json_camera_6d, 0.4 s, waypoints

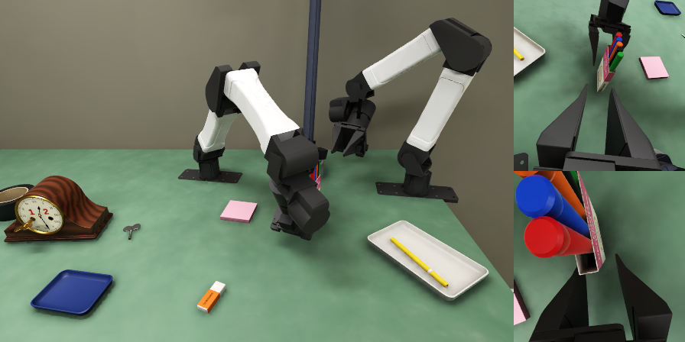R 122 91 738, 29 56 78, 87 18 -45, 40. L 205 -51 776, -47 81 -36, -83 -27 48, 28. Camera 464, -5 -89 -46
{"right": {"position": [0.122, 0.091, 0.738], "rotation": [0.391, -0.809, 0.439, 0.875, 0.178, -0.451], "gripper": 0.040}, "left": {"position": [0.205, -0.051, 0.776], "rotation": [-0.293, -0.528, -0.797, -0.835, -0.266, 0.482], "gripper": 0.028}}

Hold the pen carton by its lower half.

{"right": {"position": [0.126, 0.091, 0.748], "rotation": [0.362, -0.815, 0.453, 0.894, 0.166, -0.416], "gripper": 0.040}, "left": {"position": [0.205, -0.051, 0.776], "rotation": [-0.293, -0.528, -0.797, -0.835, -0.266, 0.482], "gripper": 0.028}}
